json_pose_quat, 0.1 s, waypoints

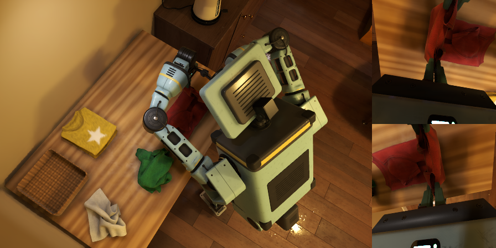R 405 5 144, 13 5 -99, 31 -95 -1, 6. L 520 38 142, -13 -4 -99, -32 95 1, 4. Base. Camera 39 584 1412, 24 -30 -92, -61 -78 10
{"right": {"position": [0.405, 0.005, 0.144], "rotation": [0.014, -0.985, -0.159, -0.067], "gripper": 0.006}, "left": {"position": [0.520, 0.038, 0.142], "rotation": [0.069, 0.160, -0.985, 0.008], "gripper": 0.004}, "base": [0.000, 0.000, 0.000]}

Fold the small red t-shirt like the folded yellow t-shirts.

{"right": {"position": [0.404, 0.005, 0.143], "rotation": [0.016, -0.985, -0.159, -0.063], "gripper": 0.007}, "left": {"position": [0.519, 0.038, 0.142], "rotation": [0.070, 0.160, -0.985, 0.003], "gripper": 0.000}, "base": [-0.016, 0.047, 0.000]}
